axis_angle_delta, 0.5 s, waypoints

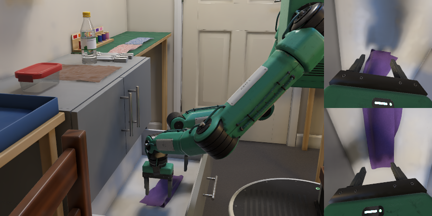R 526 -80 374, 0 0 -100, 100 0 0, 75. L 554 121 363, -1 0 -100, 100 0 -1, 77. Base. Camera 258 1330 1127, 21 -92 -32, -97 -23 0

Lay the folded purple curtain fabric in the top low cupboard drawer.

right position: -1.5 0.4 -1.9; rotation: -0.03 1.00 0.07 0.1; gripper: 4.0
left position: -1.8 -0.6 -1.1; rotation: -0.43 0.86 0.29 0.1; gripper: 4.0
base: 0.0 0.0 0.0
